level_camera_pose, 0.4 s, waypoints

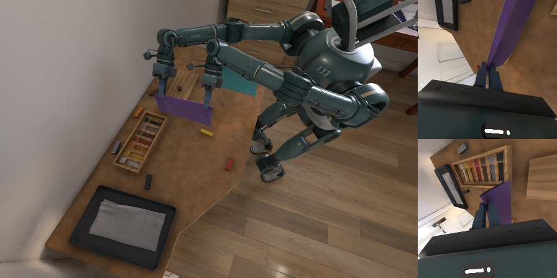R -164 632 549, -16 80 -58, 21 60 77, 8. L 18 625 494, -15 79 -59, 21 61 76, 8. Base. Camera 808, 4 88 48, 100 -5 0
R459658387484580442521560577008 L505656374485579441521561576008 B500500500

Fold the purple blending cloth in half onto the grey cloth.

R458658387484580442521561577005 L504656374485579440521562576000
